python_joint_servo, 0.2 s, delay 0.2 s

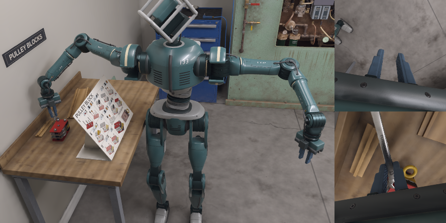R joints 67 118 -106 82 -71 56 -89, 98 -700 86, 1 0 -100, -70 71 -1, 14. L joints 92 96 -110 84 -88 71 -66, 309 622 101, 0 0 -100, 80 60 0, 26. Torso joints 495. Base. Camera 1389 223 1042, -81 -16 -56, -17 98 -4
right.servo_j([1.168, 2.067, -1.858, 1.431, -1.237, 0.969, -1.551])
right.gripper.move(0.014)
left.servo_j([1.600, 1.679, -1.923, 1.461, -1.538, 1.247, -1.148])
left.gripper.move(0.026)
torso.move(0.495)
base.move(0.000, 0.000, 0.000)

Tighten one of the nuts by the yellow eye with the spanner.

right.servo_j([1.145, 2.077, -1.850, 1.458, -1.231, 0.963, -1.444])
right.gripper.move(0.000)
left.servo_j([1.600, 1.679, -1.924, 1.460, -1.538, 1.247, -1.149])
